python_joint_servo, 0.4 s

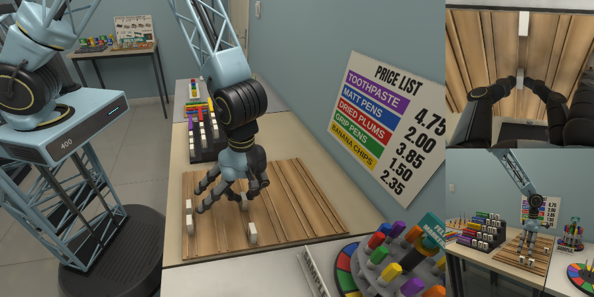R joints -28 43 -38 112 46 39 116, 682 -16 60, 5 3 -100, -91 -41 -6, 11, tips 0 -18 176, 30 121 160, 0 16 179, -30 124 157. Torso joints 545. Base. Camera 748 -404 525, -23 76 -61, 96 27 -3
arm.servo_j([-0.480, 0.743, -0.670, 1.956, 0.799, 0.673, 2.020])
arm.gripper.move(0.011)
arm.move_thumb(0.000, -0.018, 0.176)
arm.move_index(0.030, 0.121, 0.160)
arm.move_middle(0.000, 0.016, 0.179)
arm.move_ring(-0.030, 0.124, 0.157)
torso.move(0.545)
base.move(0.000, 0.000, 0.000)

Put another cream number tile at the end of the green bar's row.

arm.servo_j([-0.484, 0.738, -0.675, 1.957, 0.794, 0.678, 2.024])
arm.gripper.move(0.000)
arm.move_thumb(0.000, -0.009, 0.172)
arm.move_index(0.030, 0.112, 0.168)
arm.move_middle(0.000, 0.000, 0.172)
arm.move_ring(-0.030, 0.112, 0.167)
